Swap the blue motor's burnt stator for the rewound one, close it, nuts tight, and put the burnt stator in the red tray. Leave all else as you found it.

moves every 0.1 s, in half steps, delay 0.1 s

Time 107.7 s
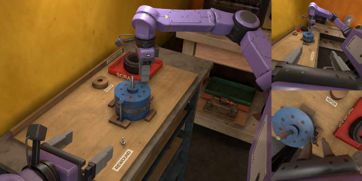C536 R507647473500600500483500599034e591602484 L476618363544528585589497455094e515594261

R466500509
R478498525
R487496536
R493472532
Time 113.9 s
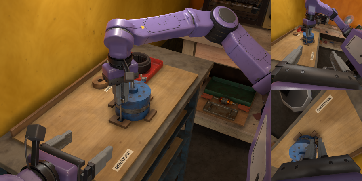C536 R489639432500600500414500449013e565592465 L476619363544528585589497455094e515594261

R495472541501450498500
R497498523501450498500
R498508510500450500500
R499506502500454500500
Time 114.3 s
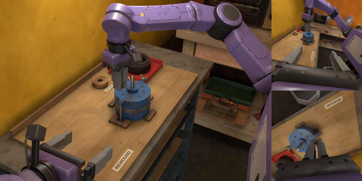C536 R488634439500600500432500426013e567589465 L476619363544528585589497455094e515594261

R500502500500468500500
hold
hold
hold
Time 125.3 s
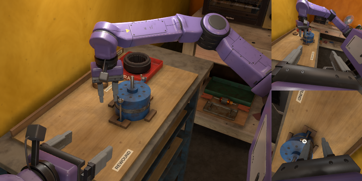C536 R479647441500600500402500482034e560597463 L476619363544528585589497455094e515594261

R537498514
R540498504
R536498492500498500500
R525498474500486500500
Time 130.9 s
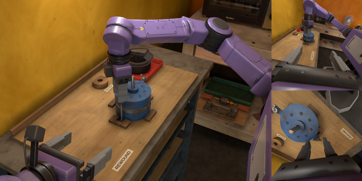C536 R489641439500600500534500406042e565603471 L476619362544528585589497455094e515594261

R524422539500454500500 L502500501
R537442560500452500500 L501500503
R548464580500452500500
R558484596500450500500
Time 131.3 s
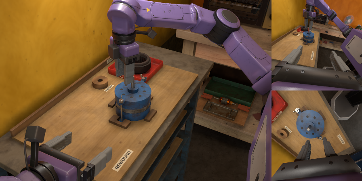C536 R493629446500600500557500418042e569596470 L476619362544527585589497455094e515594261

R561498604501450498500
R561512599501450498500
R554528587501450498500
R544542570501450498500
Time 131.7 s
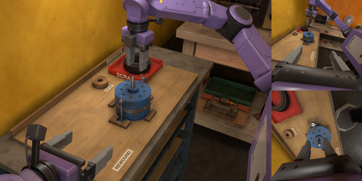C536 R503629463500600500578500438042e581595477 L476618363544528585589497455094e515594261

R530554550500450500500
R518556530500450500500
R510550513500450500500
R503536503500434500500
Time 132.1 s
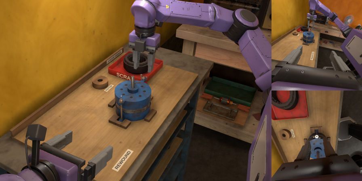C536 R508637471500600500593500463042e589600482 L476618363544528585589497455094e515594261

R501520503500408500500
R500508500500382500500e500500500
R500500500500368500500
R501500498500362500500
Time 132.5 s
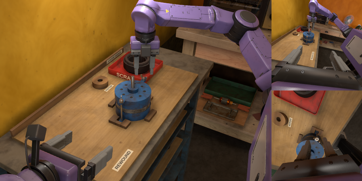C536 R508641471500600500599500517042e590601483 L476618363544528585589497455094e515594261

R500500500500360500500
R500500500502360501500
R500498500500360500500
R500500500500362500500
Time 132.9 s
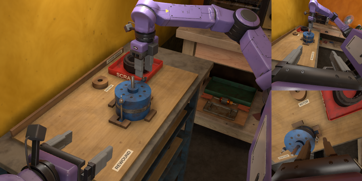C536 R508641471500600500556500583042e590599483 L476618363544528585589497455094e515594261

R500500500500362500500
R500500500500360500500
R500500500500360500500
R500498500500360500500
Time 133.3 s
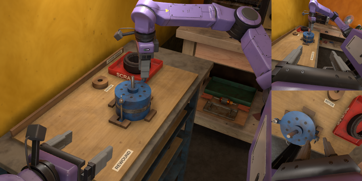C536 R508641471500600500478500598042e590597482 L476618363544528585589497455094e515594261

R500500500500360500500
R500500500500360500500
R500500500500360500500
R500500500500362500500e500498500
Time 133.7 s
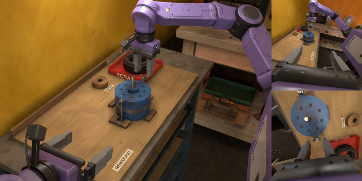C536 R508641471500600500414500551042e591596481 L476618363544528585589497455094e515594261

R500498500500362500500
R500500500498362499500
R500500500500360500500
R500500500500384500500
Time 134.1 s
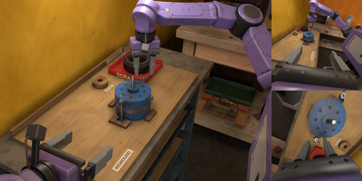C536 R508641471500600500404500473042e591595481 L476618363544528585589497455094e515594261

R502498501500428500500
hold
R500500500501490498500
hold
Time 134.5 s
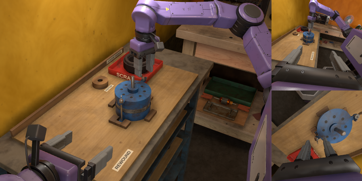C536 R508641471500600500423499437042e591594481 L476618363544528585589497455094e515594261

hold
hold
R501516503500500500492
R503530503
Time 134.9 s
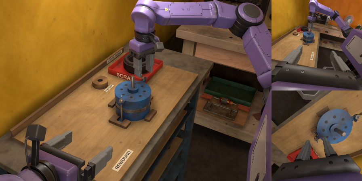C536 R508641471500600500423500436042e591594480 L476618363544528585589497455094e515594261

R502538505
R501532503
R499520502
R500510500
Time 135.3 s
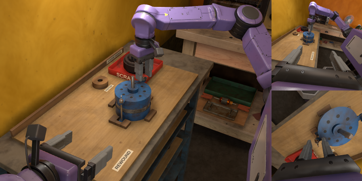C536 R508647472500600500423500436034e591596482 L476618363544528585589497455094e515594261

hold
R500500500500500500466
hold
hold
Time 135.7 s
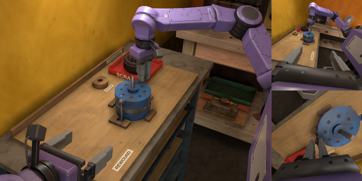C536 R508647472500600500423500436013e591597482 L476619363544528585589497455094e515594261

R502500501
R502500501500508500500
R502500501500544500500 L500500500
R502500501500586500500
R502500501500616500500
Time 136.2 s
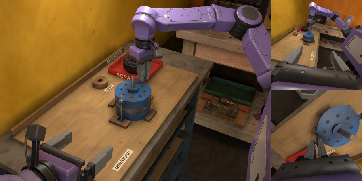C536 R508647472500600500419500441013e591597482 L476619363544528585589497455094e515594261

R502500501500628500500
R501500503502634501500
R499500502502636501500
R499500502502636501500e499516506
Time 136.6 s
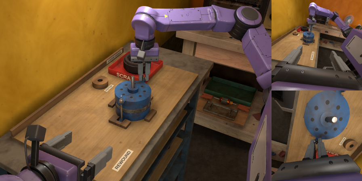C536 R508647472500600500400500506012e591598482 L476619363544528585589497455094e515594261

R499500502502634501500
R499500502502634501500
R499500502502636501500
R499500502502636501500
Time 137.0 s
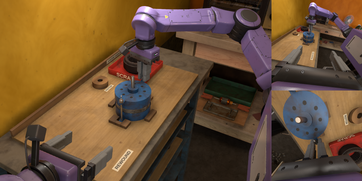C536 R508647472500600500433500574012e591600483 L476619363544528585589497455094e515594261

R499500502500636500500
R498500504500636500500
R498500504500636500500
R498500504500636500500
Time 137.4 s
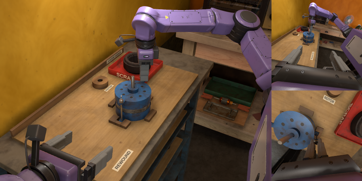C536 R508647471500600500504500600012e591601484 L476618363544528585589497455094e515594261

R498500504500636500500
R498500504500636500500
R498500504500636500500
R498500504500636500500
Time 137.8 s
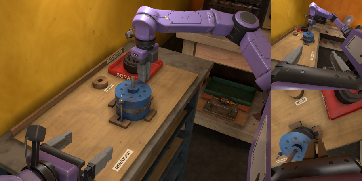C536 R508647471500600500573500569012e591602484 L476618362544528585589497455094e515594261

R498500504500636500500
R500500504500636500500
R500500504500636500500
R500500504500638500500
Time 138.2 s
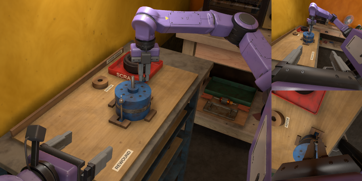C536 R508647471500600500600500499012e590604484 L476619362544528585589497455094e515594261

R500500504500638500500e494516504
R500500504500638500500
R500500504500634500500
R500500504498622499500
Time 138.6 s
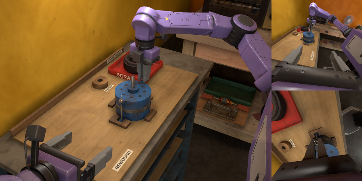C536 R508648471499600500571500429012e590606485 L476619362544528585589497455094e515594261

R502500505498606499500
R502500505498596499500
R503500503500586500500
R503500503500562500500
